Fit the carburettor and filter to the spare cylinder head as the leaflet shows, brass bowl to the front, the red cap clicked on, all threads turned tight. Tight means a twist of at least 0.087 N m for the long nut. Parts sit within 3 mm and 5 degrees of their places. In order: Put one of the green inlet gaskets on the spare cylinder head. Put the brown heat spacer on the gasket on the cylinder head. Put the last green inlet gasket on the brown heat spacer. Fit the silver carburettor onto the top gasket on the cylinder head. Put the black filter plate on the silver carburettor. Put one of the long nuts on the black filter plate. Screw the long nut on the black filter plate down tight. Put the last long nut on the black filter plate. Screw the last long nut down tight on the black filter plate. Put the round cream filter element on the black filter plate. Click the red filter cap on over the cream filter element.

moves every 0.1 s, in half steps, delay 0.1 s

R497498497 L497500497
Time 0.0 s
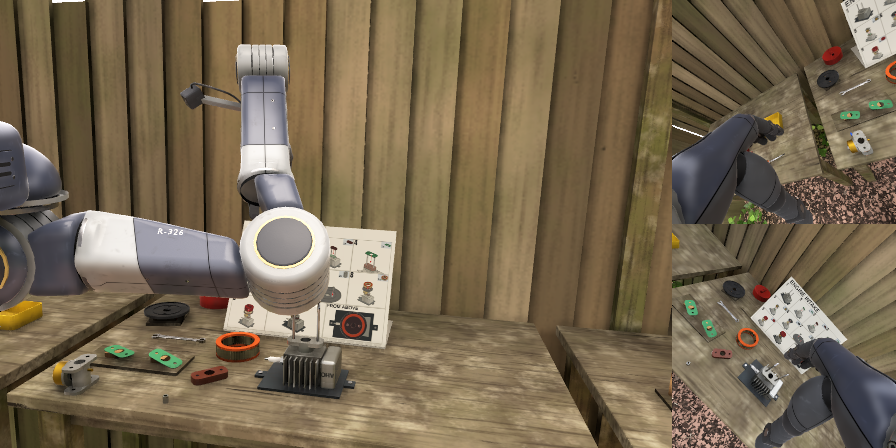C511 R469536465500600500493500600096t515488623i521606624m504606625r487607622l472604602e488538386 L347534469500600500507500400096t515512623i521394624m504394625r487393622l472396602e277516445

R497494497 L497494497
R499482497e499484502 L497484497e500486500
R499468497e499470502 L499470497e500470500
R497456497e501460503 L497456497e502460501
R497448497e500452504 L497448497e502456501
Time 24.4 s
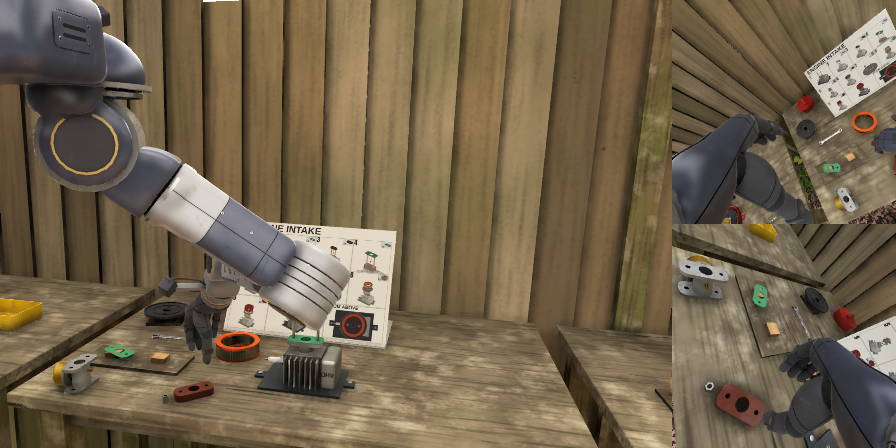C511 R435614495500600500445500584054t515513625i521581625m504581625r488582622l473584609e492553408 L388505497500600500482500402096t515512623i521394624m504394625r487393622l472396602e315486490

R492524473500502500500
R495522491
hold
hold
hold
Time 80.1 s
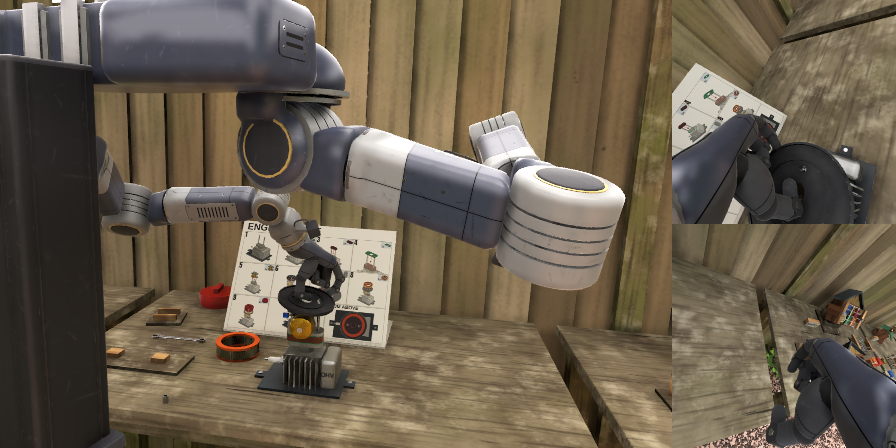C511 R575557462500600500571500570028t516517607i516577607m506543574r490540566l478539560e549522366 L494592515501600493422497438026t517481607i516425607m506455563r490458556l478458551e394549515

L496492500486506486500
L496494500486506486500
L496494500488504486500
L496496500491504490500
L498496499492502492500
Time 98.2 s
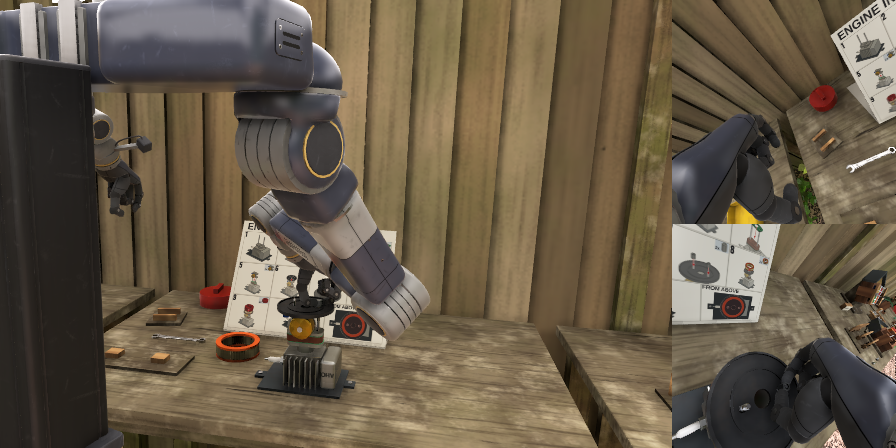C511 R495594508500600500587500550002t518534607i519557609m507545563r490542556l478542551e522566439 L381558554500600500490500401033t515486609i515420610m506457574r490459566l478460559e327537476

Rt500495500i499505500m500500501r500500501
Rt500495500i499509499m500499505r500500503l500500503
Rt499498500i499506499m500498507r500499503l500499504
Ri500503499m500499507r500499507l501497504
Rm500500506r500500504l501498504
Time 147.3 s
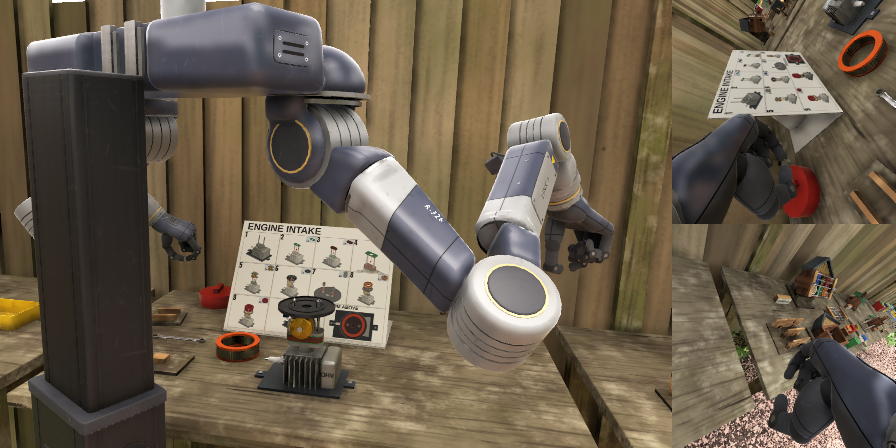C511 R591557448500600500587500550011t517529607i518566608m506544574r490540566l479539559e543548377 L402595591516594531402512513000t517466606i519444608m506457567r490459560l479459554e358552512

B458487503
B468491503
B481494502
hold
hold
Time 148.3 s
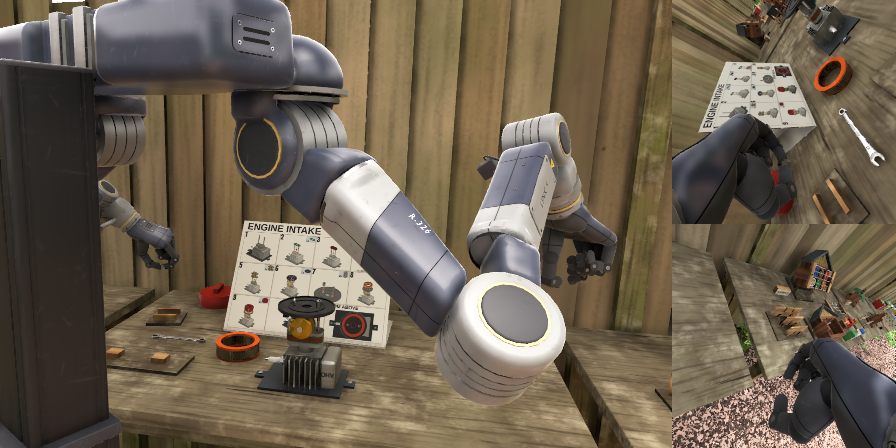C511 R585557434500600500586500551011t517529607i518566608m506544574r490540566l479539559e536547359 L394595575515594530401512512000t517466606i519444608m506457567r490459560l479459554e349552491

L557496478500480500500
R503502503 L580496470502474501500e524546458
L591492464502470501500e568584452
L595488460502466501500e605602451
L597488456501462503500t499498498m500499499e620590453
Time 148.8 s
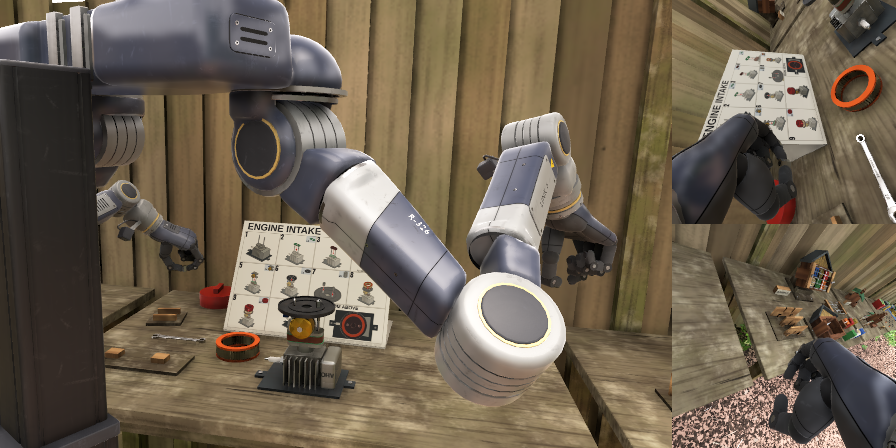C511 R585558434500600500586500551011t517529607i518566608m506544574r490540566l479539559e536547359 L415594567506594534402512487000t517466606i519444608m506457567r490459560l479459554e363570480

L595488453501462503500r500499499l500500499e633576452
L596488451502464501500t500497498i501503499m500499498r500499498l500500498e651562444
L589490448501464503500i501504498m500500497e659540437
L580490449501466503500t501497498i501505498m500500497r499499498l500499498e656518429
L577490446499466502500t500496498r499499498e635498420
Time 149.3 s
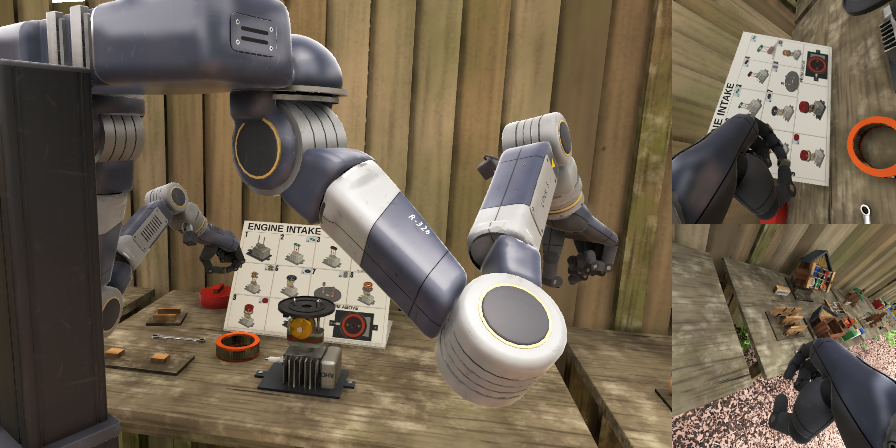C511 R585558434500600500586500551011t517529607i518566608m506544574r490540566l479539559e536547359 L441591553493593535412511454000t517465605i519444608m506456564r490458558l478459552e404584462

L579492436499464502500t500495498i501507498m500499499e589482416
R496498498 L578494428501462503500i501507497
L572492426501462503500
L570490425499462502500
L567490422498462504500
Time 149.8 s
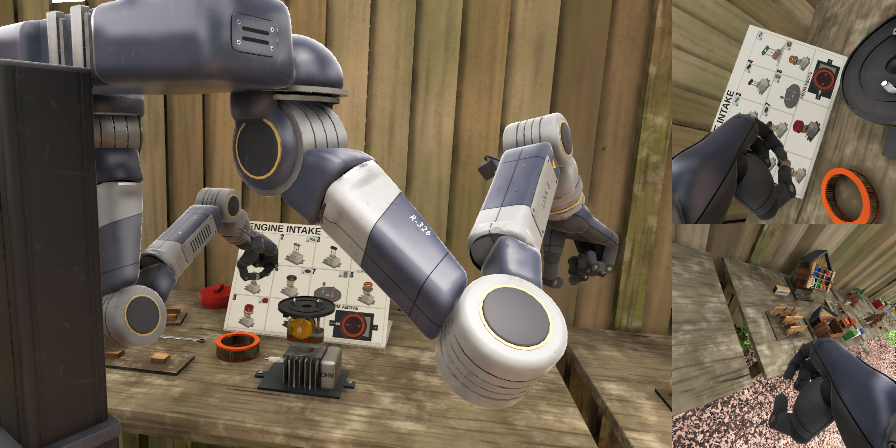C511 R585558434500600500586500551011t517529607i518566608m506544574r490540566l479539559e536548359 L462589533480594529434509426000t517465606i519445608m506455563r489457556l478458551e425575437

L566490419500464504500
L565490419501464503500
L555494430501468503500
L538502451501476503500
L521508472500484500500
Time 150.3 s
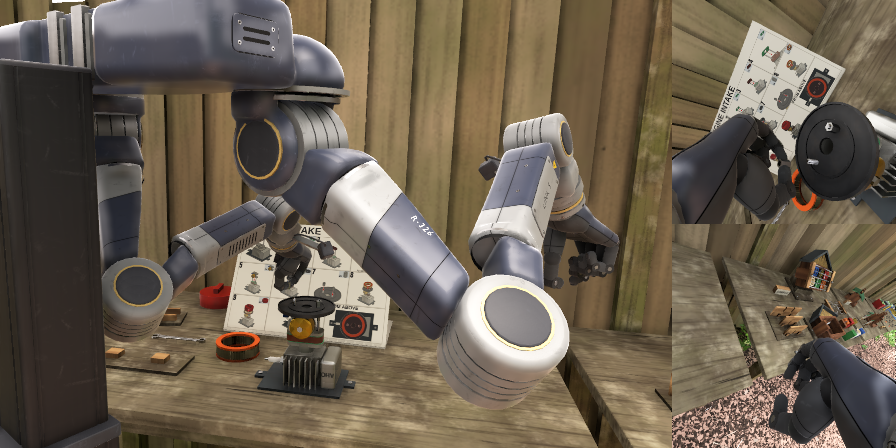C511 R585558434500600500586500551011t517529607i518566608m506544574r490540566l479539559e536547359 L478587514471593522457508410000t517465606i519445608m506455563r489457556l478458551e432563423

hold
Li501506497
L496500500t501497499i501504498
Li500503498m500501501r500501501l501501501
L497502501503500499500m500501502r500501502l501501502
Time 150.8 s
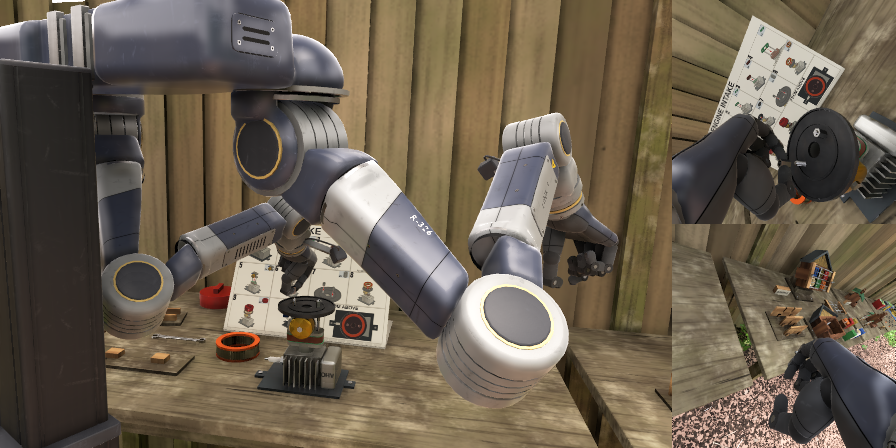C511 R585558434500600500586500551011t517529607i518566608m506544574r490540566l479539559e536547359 L480588511470593521461508408000t517465606i519445608m506455563r490457557l478458551e433561421

L498506504505500498500m500501503
L498508504506500496500
L497508501
L496506500503500499500
hold
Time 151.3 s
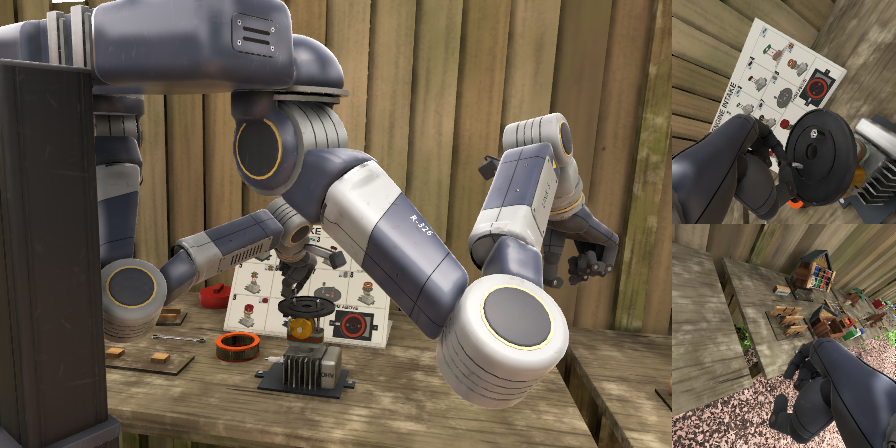C511 R585558434500600500586500551011t517529607i518566608m506544574r490540566l479539559e536547359 L480590512471593525462513408000t517465606i519445608m506456566r490458558l479459553e430564422

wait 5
L496500500
hold
hold
hold
L498498499
L501500498
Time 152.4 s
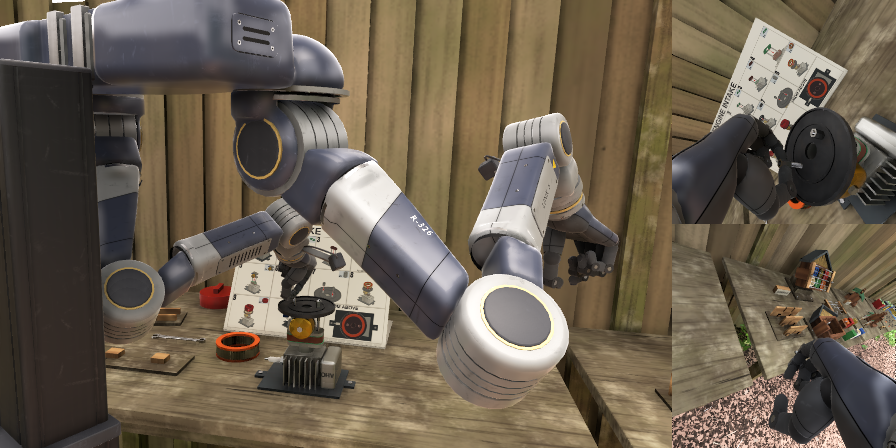C511 R585558434500600500586500551011t517529607i518566608m506544574r490540566l479539559e536547359 L480590512471593525462513409000t517465606i519445608m506456566r490458558l479459553e430564422

hold
hold
L496502500
L496504500
L498506499
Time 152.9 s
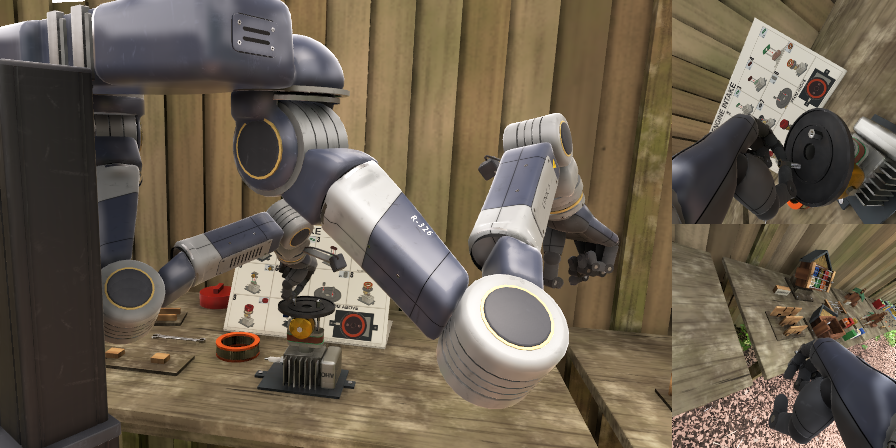C511 R585558434500600500586500551011t517529607i518566608m506544574r490540566l479539559e536547359 L480591512471593525462513409000t517465606i519445608m506456566r490458558l479459553e430564422

L498508499
L496510500
L496508500
L496506498
L498506499
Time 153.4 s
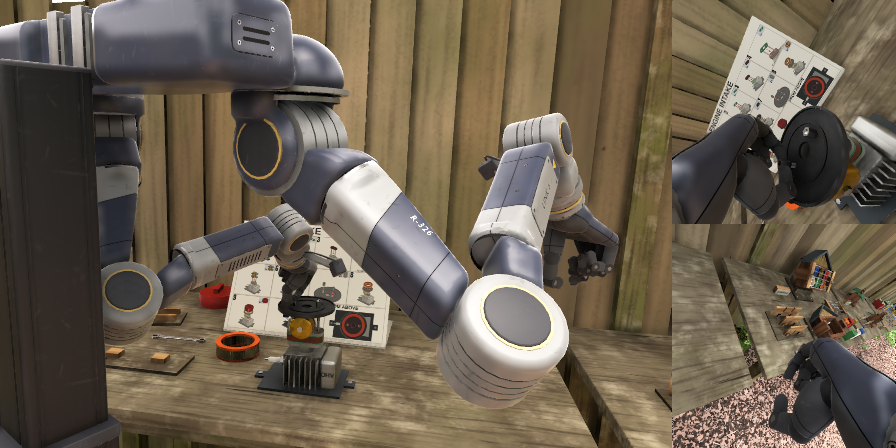C511 R585558434500600500586500551011t517529607i518566608m506544574r490540566l479539559e536547359 L480593512471593525462513409000t517465606i519445608m506456566r490458558l479459553e429565423

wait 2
Lt500497499i501504498m500500501r500500501
hold
Lt500498499i501503499
Lt500499500i500501500m500500499r500500499
Lt500501500i499499500m500500499
Lt500502500i499498500
Lt500504500i499496499
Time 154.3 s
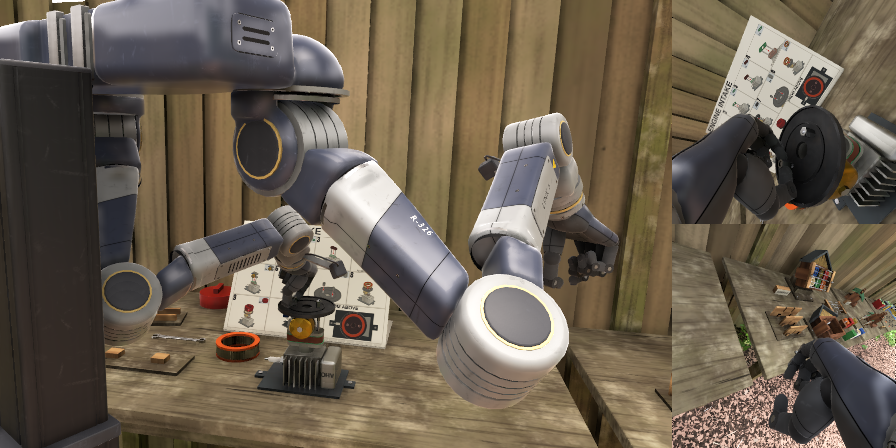C511 R585558434500600500586500551011t517529607i518566608m506544574r490540566l479539559e536547359 L480593512471593525462513409002t517467607i518444609m507456566r490458559l479459553e429565423

Lt500504500i499495500
Lt500505500i499492500m500501503r500500502l500501502
L496500498t500502500i499494500m500500506l500501504
Lm500500506
Lt500499500i500499499m500500505r500500502l501501504
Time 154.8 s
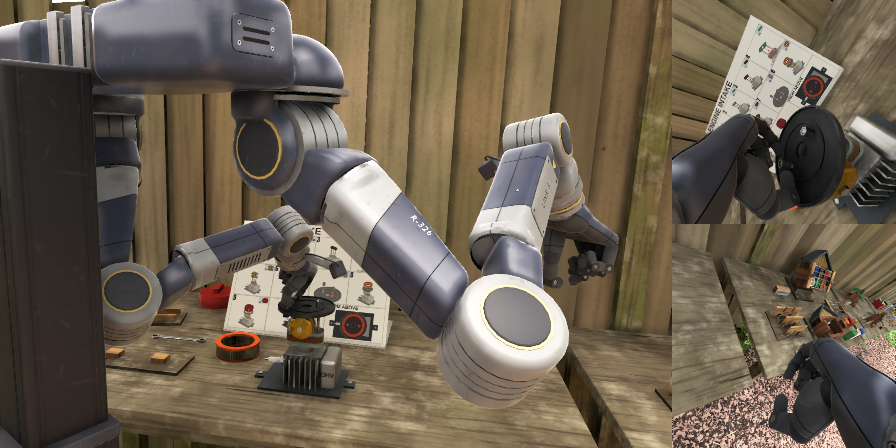C511 R585558434500600500586500551011t517529607i518566608m506544574r490540566l479539559e536547359 L480593512472593525462513409011t517472607i517435608m507457570r490458560l478460556e429565423

L496496500
L497482501r500500502l500500502
L496466498r500500502l500500501
L492450494494500493500r500500502
L485436489488500486500
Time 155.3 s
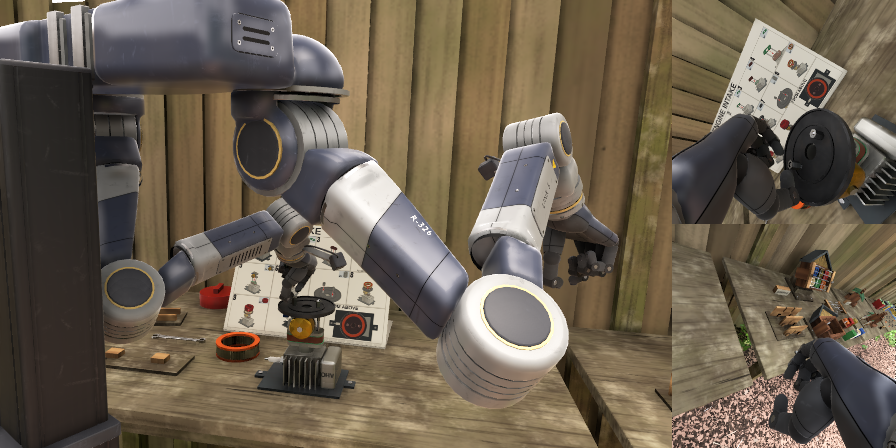C511 R585558434500600500586500551011t517529607i518566608m506544574r490540566l479539559e536547359 L480588512472593524462512408011t517471607i517435608m507457574r490458563l478461559e430564422

L478438484484502482500r500501501
L475446481481504477500r500501501e518474484
L475452481480502476500e521474487
L475454483480500476500r500501501e523480497
L479464487484500480500e518490503
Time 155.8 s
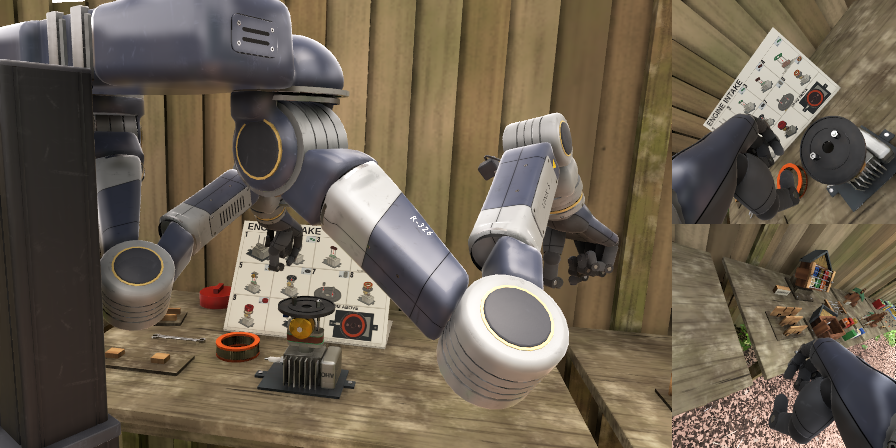C511 R585558434500600500586500551011t517529607i518566608m506544574r490540566l479539559e536547359 L475572506494600506462503408011t517471607i517435608m507457574r490459565l478461559e437555417

L487476490488502486500e517496507
L492486494e510498506
Le503500503
hold
hold
hold
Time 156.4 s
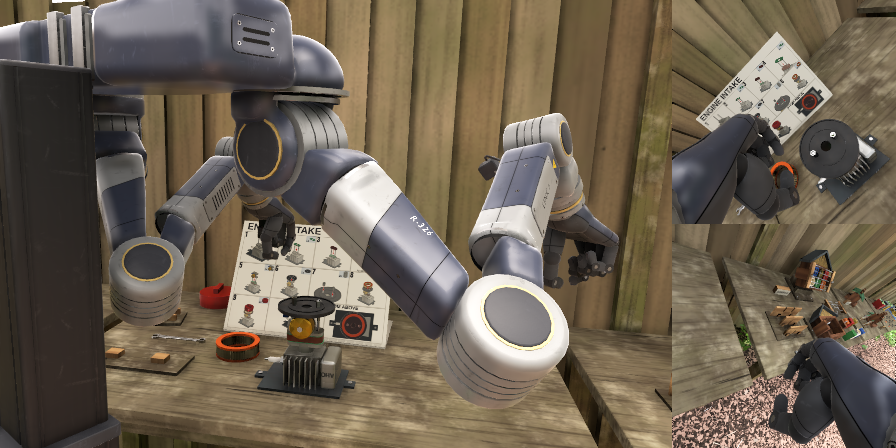C511 R585558434500600500586500551011t517529607i518566608m506544574r490540566l479539559e536548359 L474568505500600501461501408011t517471607i517435608m507457574r490460566l478461559e439555418

L498502499
L500504500e494508504
L502504501501502498500e490516509
L503506499502504496500e485520511
L503510499502504496500e478528510
L504512500503504497500e474530515
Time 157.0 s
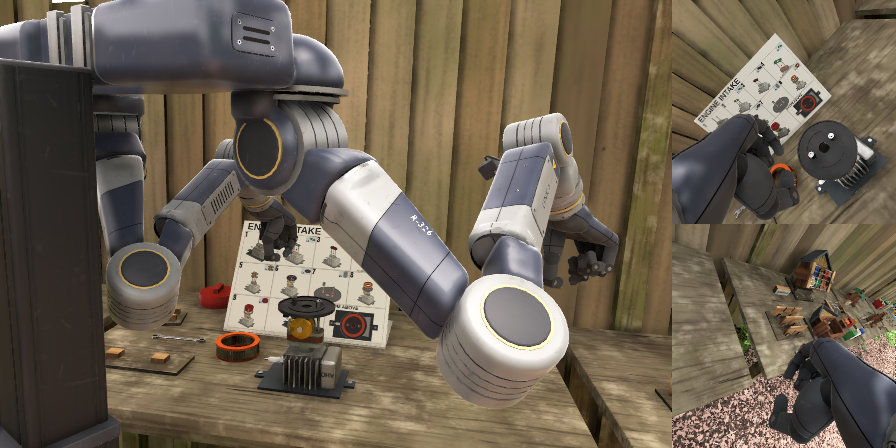C511 R585558434500600500586500551011t517529607i518566608m506544574r490540566l479539559e536547359 L475570504501600502459502409011t517471607i517435608m507457574r490460566l478461559e435559420

L506512500504506495500e470534520
L507514499502508494500e465538527
L507516499502508494500e462540534
L506518500504508495500e458542539
L506518500504510495500e455542544
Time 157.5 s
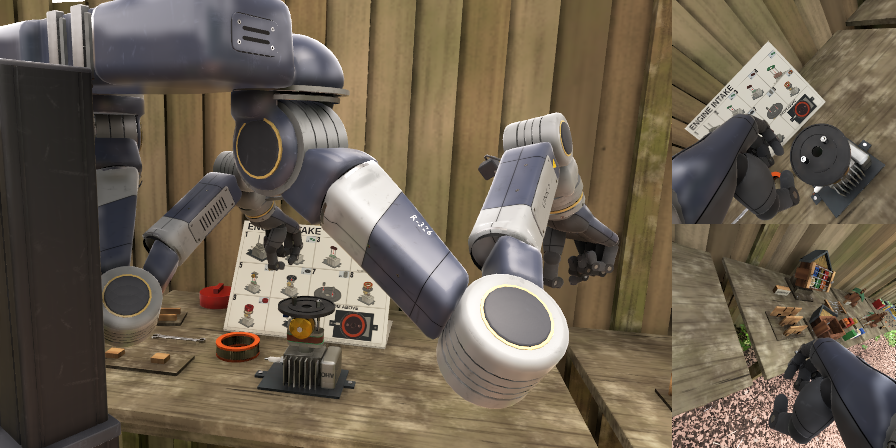C511 R585558434500600500586500551011t517529607i518566608m506544574r490540566l479539559e536548359 L478574505505600505454507412011t517471607i517435608m507457574r490460566l478461559e425570428

L506516500502512494500e454540552
L506516502502512494500e451538560
L505518504502512494500e449536565
L503518503500512496500e450530572
L503514503499512497500e450524577
